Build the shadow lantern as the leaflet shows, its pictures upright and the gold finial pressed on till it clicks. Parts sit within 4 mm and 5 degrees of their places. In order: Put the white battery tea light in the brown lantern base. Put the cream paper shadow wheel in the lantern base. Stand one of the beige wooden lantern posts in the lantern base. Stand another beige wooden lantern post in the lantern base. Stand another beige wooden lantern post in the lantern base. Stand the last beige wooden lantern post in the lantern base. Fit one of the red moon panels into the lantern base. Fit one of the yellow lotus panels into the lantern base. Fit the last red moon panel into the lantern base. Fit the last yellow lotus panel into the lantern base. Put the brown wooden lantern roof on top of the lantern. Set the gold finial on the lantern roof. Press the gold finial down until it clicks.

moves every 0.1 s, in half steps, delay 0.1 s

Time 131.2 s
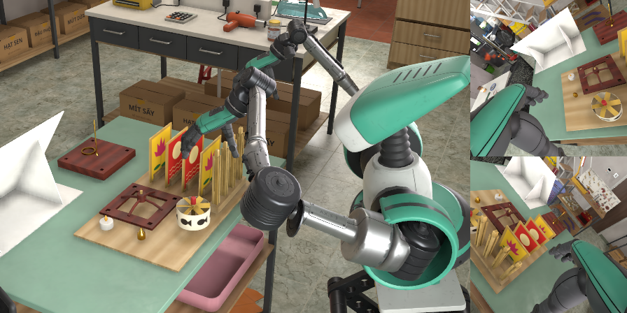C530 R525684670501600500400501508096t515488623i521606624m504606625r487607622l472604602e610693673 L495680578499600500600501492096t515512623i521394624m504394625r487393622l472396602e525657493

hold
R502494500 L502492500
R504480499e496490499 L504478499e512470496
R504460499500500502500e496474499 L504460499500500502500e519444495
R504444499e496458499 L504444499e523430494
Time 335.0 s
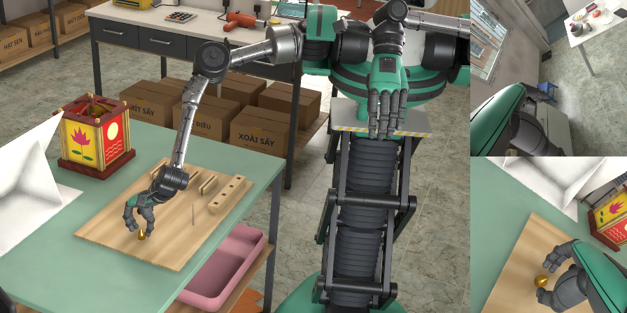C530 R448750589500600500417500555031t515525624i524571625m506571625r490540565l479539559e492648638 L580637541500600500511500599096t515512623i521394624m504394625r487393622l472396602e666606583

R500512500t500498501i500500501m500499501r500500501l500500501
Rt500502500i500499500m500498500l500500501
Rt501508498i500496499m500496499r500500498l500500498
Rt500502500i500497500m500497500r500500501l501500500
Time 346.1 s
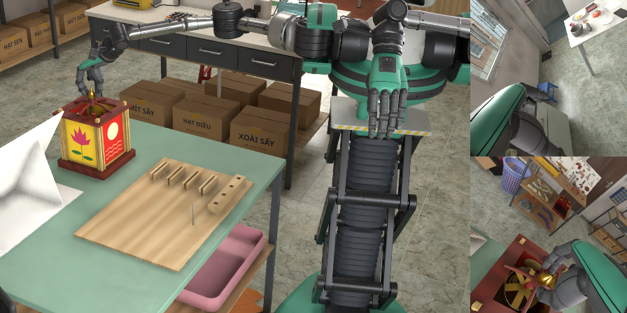C530 R398696692500600500409500543030t515524624i524569625m506569625r490540566l479539560e503640706 L580637541500600500511500599096t515512623i521394624m504394625r487393622l472396602e666605583

Rt500506500i500496500m500495500
R500500500
Rm500495500
Rt500504500i500496500m500495500
Rt500504500i500496500m500495500
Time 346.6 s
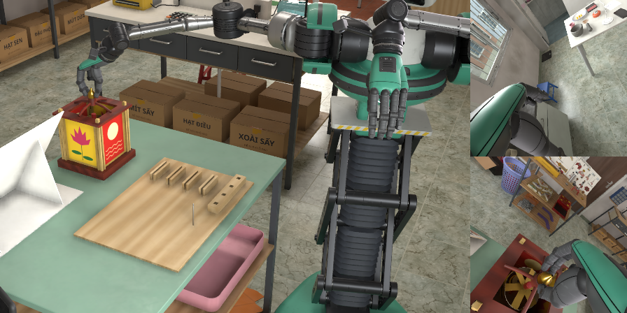C530 R398696692500600500409500543020t515530624i524565625m506564625r490540566l479539560e503640706 L580637541500600500511500599096t515512623i521394624m504394625r487393622l472396602e666605583

Rt500499500m500497500
Ri500496500m500500499
Ri500496500
Ri500495500
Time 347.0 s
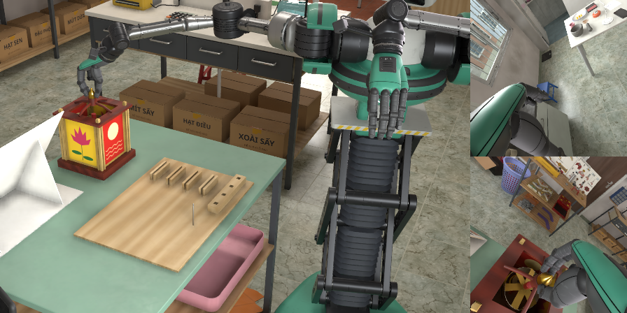C530 R398696692500600500409500543018t515529625i524561625m506562626r490540566l479539560e503640706 L580637541500600500511500599096t515512623i521394624m504394625r487393622l472396602e666605583

Rt500506499i500500499m500497500
Rt500510498i499499499m500495499r500500497l500500498
Rt500508498i499500499
Rt501507498i499497499r500500497l501500497
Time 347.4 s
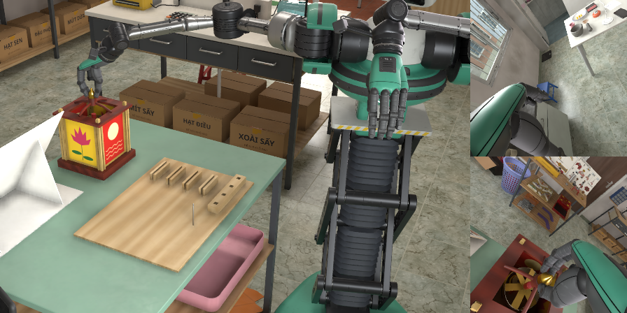C530 R398696692500600500409500543016t515531624i524561625m507562626r490541565l479539559e503640706 L580637541500600500511500599096t515512623i521394624m504394625r487393622l472396602e666605583

Rt501508498i499496499m499495498r500500497l501500497
R500496500
R500492500r500500497l500500498
R500490500m500495498r500500497l500500498
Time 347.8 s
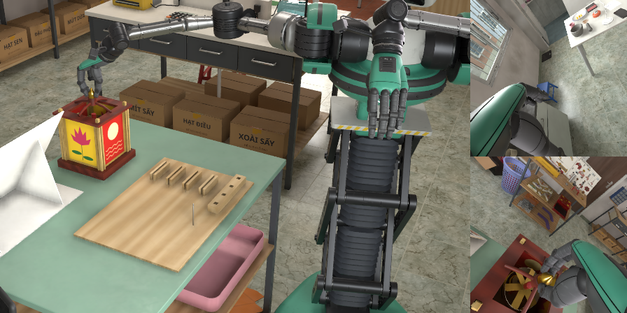C530 R398696692500600500409500542015t515531624i523561625m506561625r490540561l479539555e503640706 L580637541500600500511500599096t515512623i521394624m504394625r487393622l472396602e666605583

Rl500501498
Rr500501497l500501498
hold
hold
R502502500r500501499l500501499
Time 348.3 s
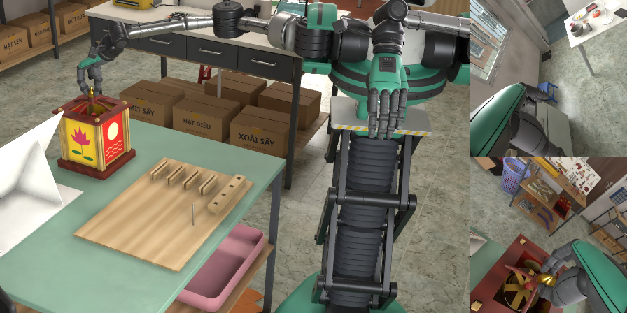C530 R398695692500600500409500542015t515531624i523561625m506561625r490541558l479540553e503639706 L580637541500600500511500599096t515512623i521394624m504394625r487393622l472396602e666605583

R502506500
hold
R500502500r499501499l500501499
hold
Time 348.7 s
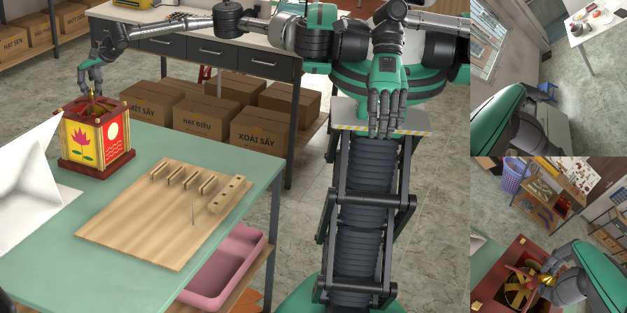C530 R398696692500600500409500543015t515531624i523561625m506561625r490542557l478541552e503639706 L580637541500600500511500599096t515512623i521394624m504394625r487393622l472396602e666605583

hold
Rt500506498i500497499m500496498
Rt500502500i500499500m500499500
Rt500499500i500501500m500501500
Rt500499500i500502500m500502500
Rt500498500i500502500m500502500
Rt500498500i500503500m500502500
Rt500495500i500506500m500506500r500499502l500499501
Ri500506500m500506500l501498503
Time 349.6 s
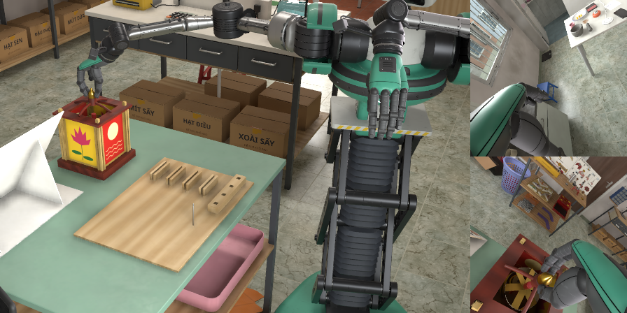C530 R398696692500600500409500543020t515528624i524563625m506564626r489542556l478542551e503640706 L580637541500600500511500599096t515512623i521394624m504394625r487393622l472396602e666605583

Rr500498506l501498506
Rl500499504
R500496502i500501500l500500502
R500484502r500500502l500500502
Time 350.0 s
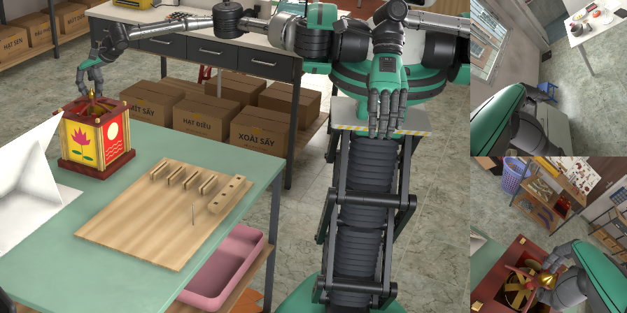C530 R398696692500600500409500542030t515524624i524569625m506570626r490540561l478540556e503639706 L580637541500600500511500599096t515512623i521394624m504394625r487393622l472396602e666605583

R502468500r500500502e500498502
R514444498
R530426495t500497500i500503500m500503500r500500502l501500502
R558422493t500492500i500508500m500508500r500500502
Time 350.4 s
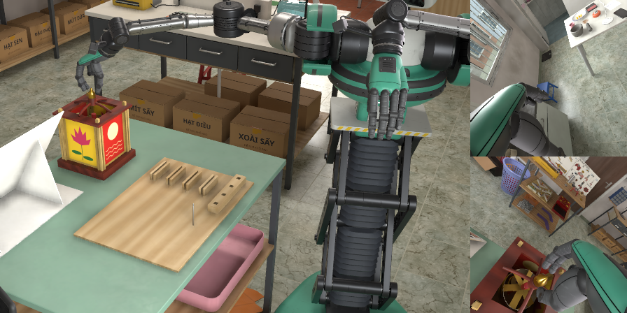C530 R399691691500600500410500543031t515524624i524570625m506570626r490540564l478540558e504639707 L580637541500600500511500599096t515512623i521394624m504394625r487393622l472396602e666606583

R580432491t500487500i500513500m500513500
R591438489t500483500i500516500m500516500l500499501
R591442487i500512500m500512500
R577452489
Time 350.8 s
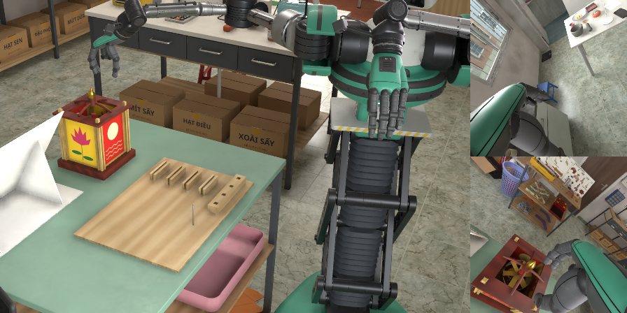C530 R413676690499600500410499543055t515512625i524582625m506582626r490540566l479539559e513634717 L580637541500600500511500599096t515512623i521394624m504394625r487393622l472396602e666606583

R560464492
R534480494
hold
hold
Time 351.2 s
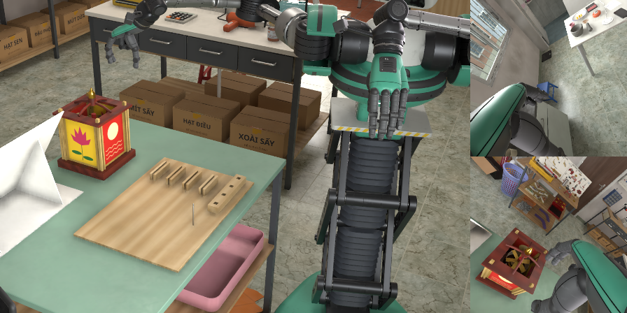C530 R426668688499600500410499543069t515504624i524589625m506589626r490540566l478539560e521631723 L580637541500600500511500599096t515512623i521394624m504394625r487393622l472396602e666606583

hold
hold
hold
hold
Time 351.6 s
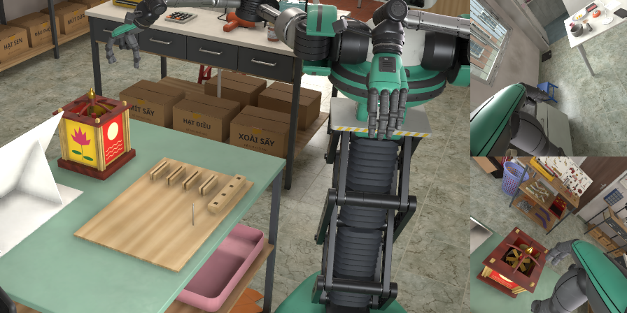C530 R426668688500600500410500543070t515504624i524589625m506589626r490540566l478539560e521631723 L580637541500600500511500599096t515512623i521394624m504394625r487393622l472396602e666606583

hold
hold
hold
hold
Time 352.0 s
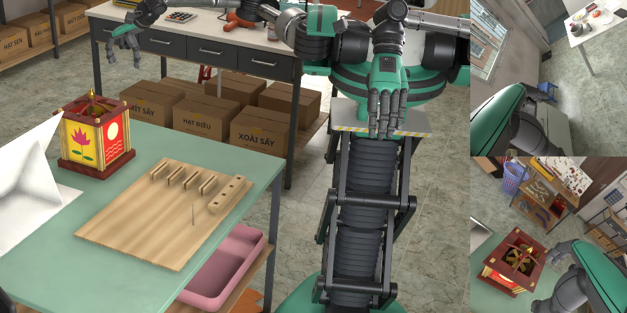C530 R426668688500600500410500543070t515504624i524589625m506589626r490540566l478539560e521631723 L580637541500600500511500599096t515512623i521394624m504394625r487393622l472396602e666606583

hold
hold
hold
hold
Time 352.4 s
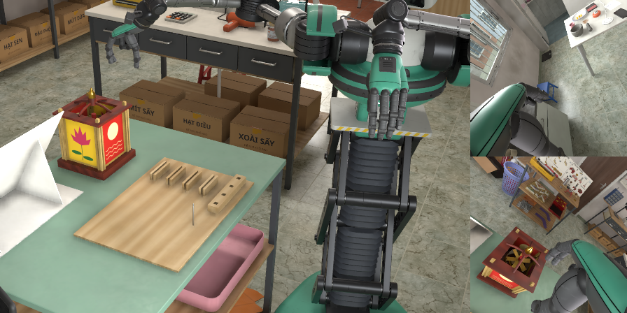C530 R426668688500600500410500543070t515504624i524589625m506589626r490540566l478539560e521631723 L580637541500600500511500599096t515512623i521394624m504394625r487393622l472396602e666606583

done
